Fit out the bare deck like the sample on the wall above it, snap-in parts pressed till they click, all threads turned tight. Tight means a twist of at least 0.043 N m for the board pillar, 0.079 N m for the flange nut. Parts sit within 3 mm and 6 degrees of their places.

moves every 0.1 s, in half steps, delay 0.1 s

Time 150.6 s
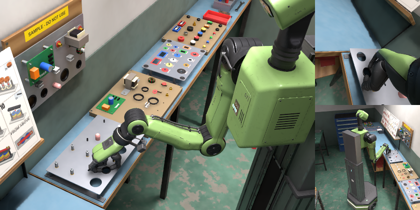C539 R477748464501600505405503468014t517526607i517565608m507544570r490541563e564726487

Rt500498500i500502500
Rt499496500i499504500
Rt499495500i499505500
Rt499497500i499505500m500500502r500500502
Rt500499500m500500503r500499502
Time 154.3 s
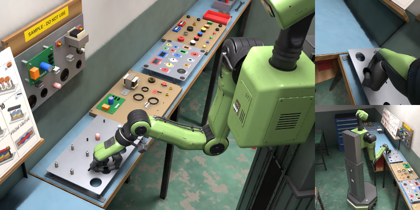C539 R477748464498600500403498475004t517533605i518561606m506543574r490540566e567726488

R501532501t500498503
R501530501i499503504
R501522501t500498504
R501514501
R501506501t501497504i499503504
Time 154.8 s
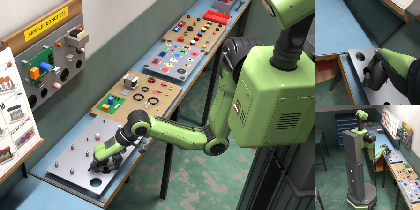C539 R477748464498600500403498476004t517533605i518561606m506543574r490540566e567726488

R501502501i499504504
R501502501
Rt500497502
hold
hold
R497484511501504499500t499490500i498511501
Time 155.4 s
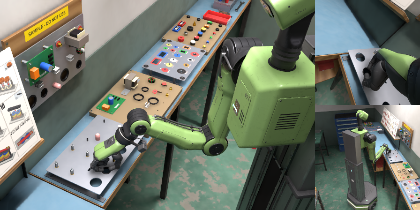C539 R478747464500600500403500475006t518532608i518562609m506543574r490540566e567726487

R496464527500512497500t498484500i497519500
R489462559501526496500i498513498
R485472586503536494500t499495499i500504498
R483480582503536494500t500501498i501497498
R486488559503526497500
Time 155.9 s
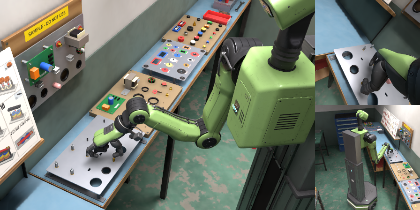C539 R476741476503600501400503493029t516517608i516578609m506543574r490540566e561725497

R495494531501514499500
hold
hold
hold
B500500499
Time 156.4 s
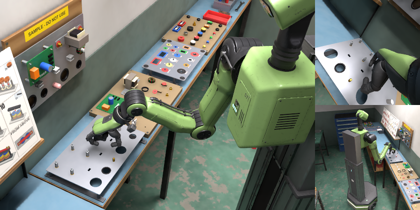C539 R474739484504600501400504506025t516519606i517575607m506543574r490540566e558724504

B500500491
B500500476
R500500503 B500500459
R500500503500500500500 B500500446
R501500501 B500500437
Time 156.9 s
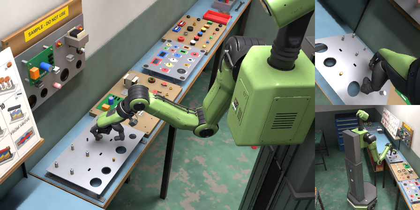C539 R477739495505600501401504514025t516519606i517575607m506543574r490540566e561724507

B500500432
B500500433
B500500439
B500500448
B500500461
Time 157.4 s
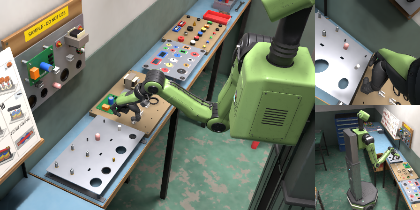C539 R491739524505600500408504538025t516519606i517575607m506543574r490540566e575724515

B500500477
hold
R499500499
hold
hold
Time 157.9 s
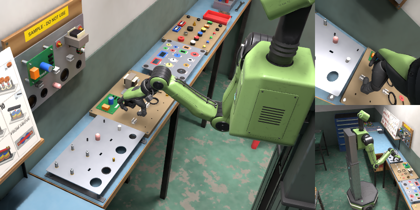C539 R495739530505600500410504543025t516519606i517575607m506543574r490540566e580724517

hold
R504500527499514499500
R510500555499532499500
R516500583497546497500
R519500603497558497500
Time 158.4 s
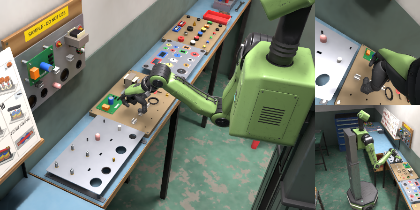C539 R497739538505600498418506557025t516519606i517575607m506543574r490540566e581723522

R520500610499566499500
R523500610499568501500
R523498607501570504500
R522498606503568506500
R523506605506560506500
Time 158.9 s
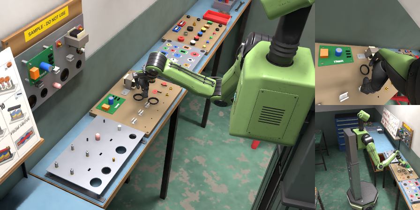C539 R503739567502600494468506594025t516519606i517575607m506543574r490540566e581715541

R523516599507548504500
R519524578508522500500
R513526552508500497500
R509518525506494497500
hold
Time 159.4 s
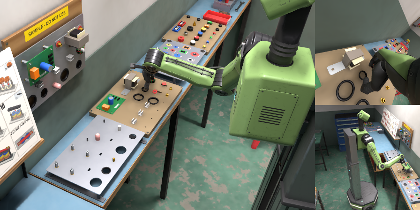C539 R507745587500600500493500600025t516519606i517575607m506543574r490540566e582709550

hold
hold
R500500500
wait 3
R497518494500490500500
R496534490500482500500
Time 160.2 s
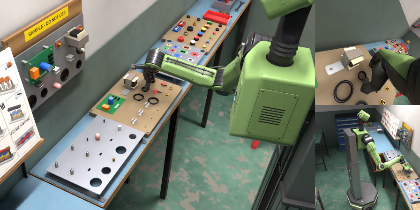C539 R507745588500600500491500600025t516519606i517575607m506543574r490540566e583708551

R497536492500482500500
R499528496500488500500
R500516497
R501506499500498500500
R500500500
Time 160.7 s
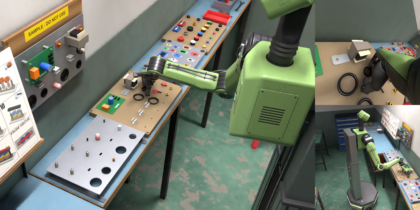C539 R507752586500600500480500598025t516519606i517575607m506543574r490540566e586710548

hold
hold
hold
R500502500
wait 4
Rt500504500i500495500
hold
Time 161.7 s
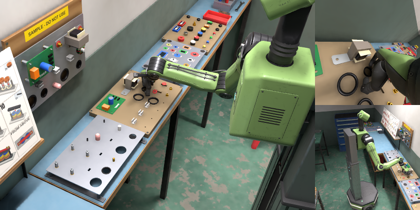C539 R507753586500600500479500598025t516519606i517575607m506543574r490540566e586710548

hold
Ri501495500
hold
Rt501503500i501496500
Rt501502500
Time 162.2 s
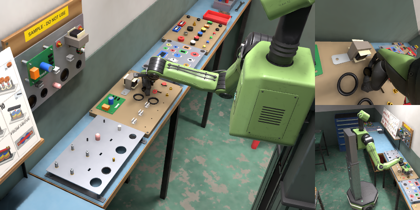C539 R507753586500600500479500598017t516523606i517567607m506543574r490540566e586710548

Rt500501500i500499500m500500499r500500499
Rm500500498r500500497
Rt500502499i500497499m500500497
Rm500500497r500500497
hold
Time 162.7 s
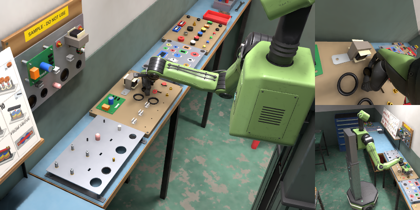C539 R507753586500600500479500598016t517524606i518566607m506543572r490540564e586710548

hold
R499490499500502500500m500500499r500501499
R499478493i500498500
R496474470500490497500
R491478441499472493500t499500500r500500501
